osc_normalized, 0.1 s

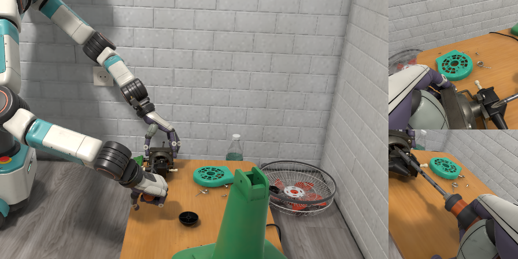R 533 -540 297, -2 17 -99, 97 23 2, 2, tips 23 10 121, 18 31 73, 7 24 71, -7 17 65, -19 28 64. L 593 -308 331, -14 -45 -88, -98 16 8, 72, tips 10 -5 123, 23 -92 122, 5 -93 123, -11 -92 119, -28 -85 106. Camera 435 -1469 951, 20 89 -41, 98 -20 4

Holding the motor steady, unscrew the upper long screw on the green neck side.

[0.000, 0.000, 0.000, 0.000, 0.000, 0.000, 0.90, 0.024, 0.001, 0.001, 0.006, -0.002, 0.002, 0.000, 0.000, 0.000, 0.000, 0.000, 0.000, 0.000, 0.000, 0.000, 0.000, 0.000, 0.000, 0.000, 0.000, 0.000, -0.23, 0.000, 0.000, 0.000, 0.000, 0.000, 0.000, 0.000, 0.000, 0.000, 0.000, 0.012, 0.005, 0.000, 0.000, 0.000]
